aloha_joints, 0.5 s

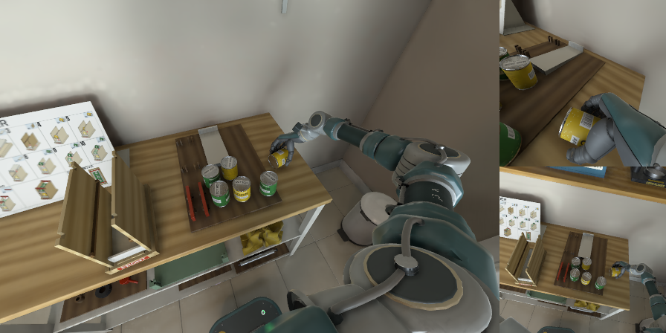R joints 51 67 -66 70 113 -50 -16, 550 -379 858, -20 39 -90, 97 18 -14, 75, tips 15 2 124, 21 91 125, 4 92 125, -13 91 121, -27 92 108. Torso joints 730. Base. Head -25 50. Camera 122 -39 1447, 57 -27 -77, -43 -90 0
[0.887, 1.164, -1.156, 1.216, 1.974, -0.865, -0.275, 0.78, 0.015, 0.002, 0.124, 0.021, 0.091, 0.125, 0.004, 0.092, 0.125, -0.013, 0.091, 0.121, -0.027, 0.092, 0.108, 0.730, 0.000, 0.000, 0.000, -0.443, 0.879]

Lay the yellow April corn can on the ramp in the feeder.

[1.070, 1.145, -1.342, 1.472, 1.325, -0.939, 0.184, 0.77, 0.015, 0.002, 0.124, 0.021, 0.091, 0.126, 0.004, 0.091, 0.125, -0.013, 0.091, 0.122, -0.027, 0.092, 0.108, 0.731, 0.000, 0.000, 0.000, -0.443, 0.879]
